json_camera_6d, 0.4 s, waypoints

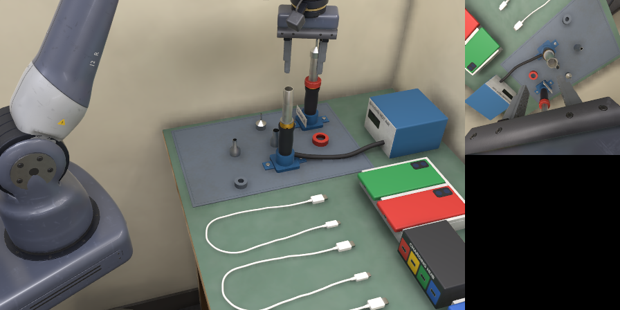R 143 -178 994, 2 75 66, -99 -5 9, 53. Base. Camera 760, -2 -76 -66
{"arm": {"position": [0.143, -0.178, 0.994], "rotation": [-0.100, 0.657, -0.748, -0.995, -0.051, 0.088], "gripper": 0.053}, "base": [0.000, 0.000, 0.000]}

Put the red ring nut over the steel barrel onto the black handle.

{"arm": {"position": [0.198, -0.154, 1.075], "rotation": [0.421, 0.591, -0.689, -0.907, 0.289, -0.306], "gripper": 0.054}, "base": [0.000, 0.000, 0.000]}
